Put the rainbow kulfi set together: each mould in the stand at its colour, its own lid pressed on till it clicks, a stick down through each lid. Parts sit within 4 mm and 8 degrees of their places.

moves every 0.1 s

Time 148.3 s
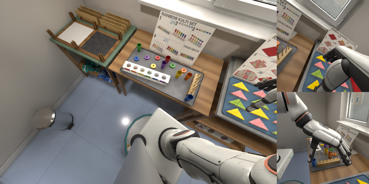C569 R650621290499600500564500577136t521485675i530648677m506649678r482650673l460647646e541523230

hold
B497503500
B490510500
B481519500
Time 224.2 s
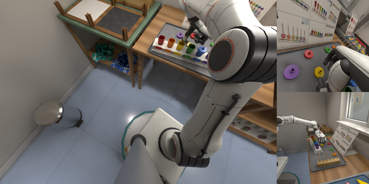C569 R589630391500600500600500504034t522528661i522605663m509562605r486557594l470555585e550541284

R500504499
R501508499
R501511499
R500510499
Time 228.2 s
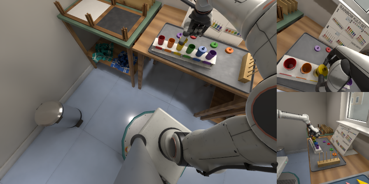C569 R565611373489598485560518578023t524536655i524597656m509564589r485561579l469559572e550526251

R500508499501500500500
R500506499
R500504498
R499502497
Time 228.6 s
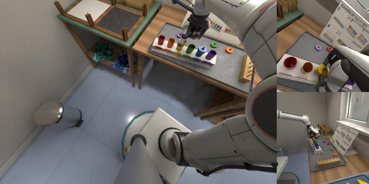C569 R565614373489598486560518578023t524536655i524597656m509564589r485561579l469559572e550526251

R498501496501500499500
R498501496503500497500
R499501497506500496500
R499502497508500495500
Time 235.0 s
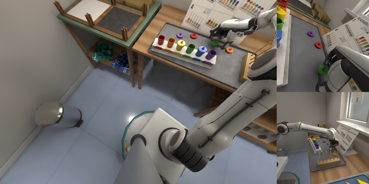C569 R631632392500600499456500590022t524536655i524597657m509562598r486557587l470557579e587553285

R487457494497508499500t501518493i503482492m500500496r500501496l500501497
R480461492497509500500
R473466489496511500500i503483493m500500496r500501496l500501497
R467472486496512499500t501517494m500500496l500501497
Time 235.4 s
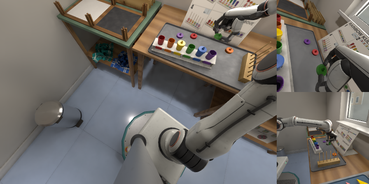C569 R623616389500600495470505595022t524536655i524596656m509562593r486558583l469558575e578544278

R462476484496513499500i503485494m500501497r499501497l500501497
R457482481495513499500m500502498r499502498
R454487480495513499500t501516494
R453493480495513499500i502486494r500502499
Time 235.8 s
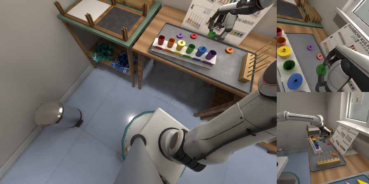C569 R605608381500599488490511599022t524536656i524596656m509564589r486560580l469559572e564533266

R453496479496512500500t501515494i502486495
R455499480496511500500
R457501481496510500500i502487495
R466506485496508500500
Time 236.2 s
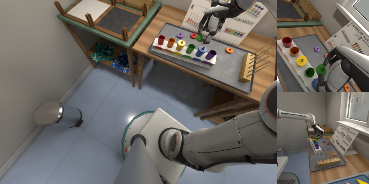C569 R586606370498599483507517598022t524536656i524596656m509564589r486561579l469559572e555526251

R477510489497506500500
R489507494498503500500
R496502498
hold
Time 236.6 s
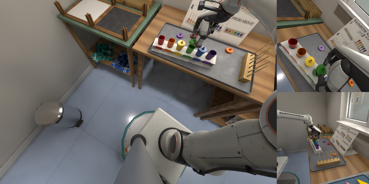C569 R580609367498598481513519597022t524536656i524596656m509564589r486561579l469559572e553525248

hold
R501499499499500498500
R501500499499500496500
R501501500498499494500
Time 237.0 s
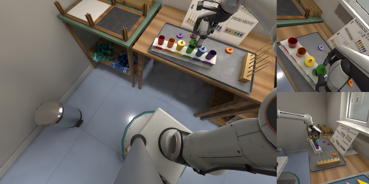C569 R580609367500598479514520597022t524536656i524596656m509564589r486561579l469559572e553525249

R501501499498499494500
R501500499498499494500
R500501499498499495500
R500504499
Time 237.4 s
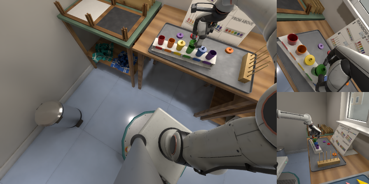C569 R581610367508597477514522596022t524536656i524596656m509564589r486561579l469559572e553526250

R500507499500500499500
R500506498
R500504498
R500502496
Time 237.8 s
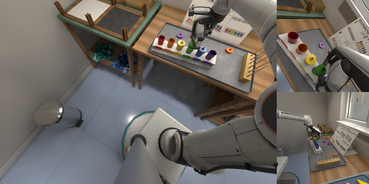C569 R581612367510597476514522596022t524536656i524596656m509564589r486561579l469559572e553526250

R500501495501500500500
R500500496504500499500
R500501497507500499500
R500503496509500499500
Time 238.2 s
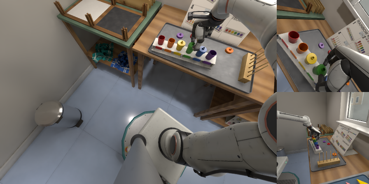C569 R580613366511598481515517597022t524536656i524596656m509564589r486561579l469559572e552525246

R500504497510500499500
R500505498509500499500
R500505498507500499500
R500506498505500499500
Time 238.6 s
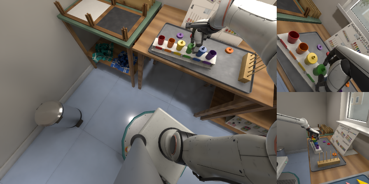C569 R581615366513599494515504599023t524536656i524596656m509564589r486561579l469559572e550524239

R500508498
hold
R501506499
hold
Rt501517494i502486495
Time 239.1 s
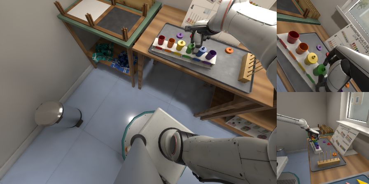C569 R581616367513599496515502599023t523536655i524596656m509564589r486561579l469559572e550524239

Rt501513496i502489496
R500503499t501504499i501496499
R500500499t500499500i500501500
Rt500498500
R501498498t500498500i500502500
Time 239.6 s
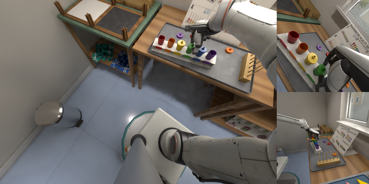C569 R581616366513599495515503599025t523534655i524597656m509564589r486561579l469559572e550524239

R501490499t500497500i500503500
R504481500t498495505i498506505m500499502r500499502l500499502
R514479501500498501500t496495507i498506507m500499508r500496504
R526482503500496501500t496497505m500497511r500497508l501497507
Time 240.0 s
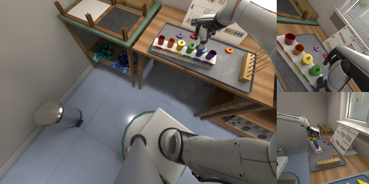C569 R585609367513599496513503599034t520529660i522604662m509563595r486558582l469558574e550524238

R538487505500494502500m500499510r500499506l501499505
R547491506500492502500m500500507r500500504l502497505
R551494506500491502500t501500500m500500504r500500503l501498504
R551496506500491502500t503500500m500500503r500500503
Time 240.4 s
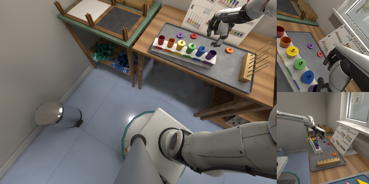C569 R601606370510599497502503600033t519529661i522605663m509562604r486557588l470555581e555525246

R552498507500490502500r500500503l500500502
R552499507500489502500r500500503l500501502
R550500506501488502500r500500503
R550501506501488502500l500501502
